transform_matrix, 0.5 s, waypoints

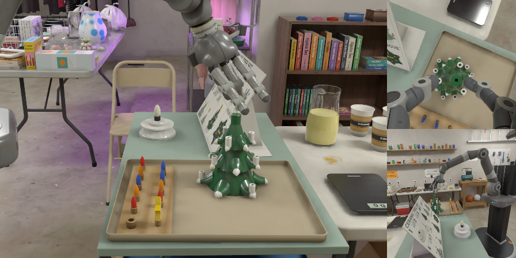R 689 -235 251, 43 -5 -90, -2 -100 4, 41, tips 0 -34 176, 30 121 161, 0 31 178, -30 125 156. Base. Camera 193 -1164 555, 36 86 -36, 92 -38 2
matrix: 0.900 -0.016 0.435 0.689 0.005 -0.999 -0.046 -0.235 0.435 0.044 -0.899 0.251; gripper: 0.041; thumb: 0.000 -0.034 0.176; index: 0.030 0.121 0.161; middle: 0.000 0.031 0.178; ring: -0.030 0.125 0.156
base: 0.000 0.000 0.000

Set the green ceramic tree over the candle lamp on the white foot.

matrix: 0.891 0.036 0.452 0.691 0.050 -0.999 -0.019 -0.251 0.450 0.040 -0.892 0.248; gripper: 0.042; index: 0.030 0.125 0.157
base: 0.000 0.000 -0.001
